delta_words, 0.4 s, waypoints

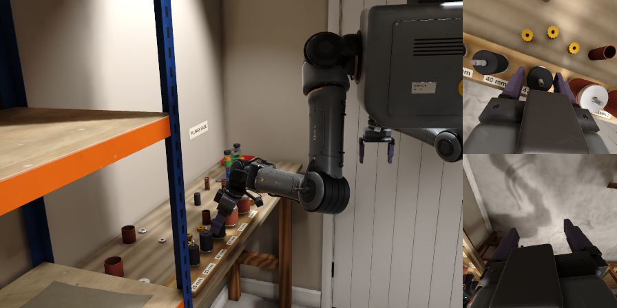R 533 487 1556, 0 100 0, 99 0 -13, 94. L -67 599 1263, -43 90 9, 21 0 98, 61. Base. Camera 668, -1 27 96, 100 4 0

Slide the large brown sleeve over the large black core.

R right 0 L left 1 up 26 near 1 ccw 1 B500500500
